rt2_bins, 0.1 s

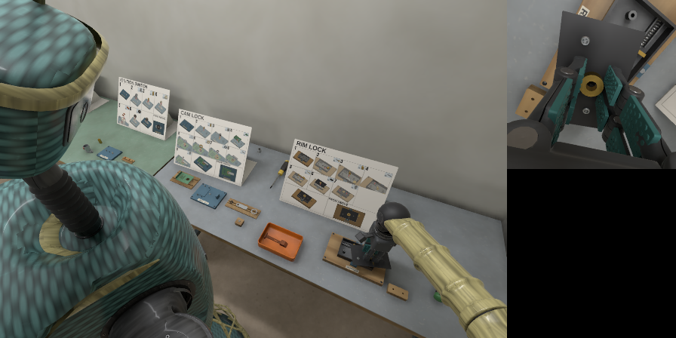R 717 -209 93, 0 0 -100, 73 68 0, 23. Base. Camera 144 -341 976, 39 59 -71, 82 -58 -3

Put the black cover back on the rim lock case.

0 128 137 124 128 129 114 224 128 128 128
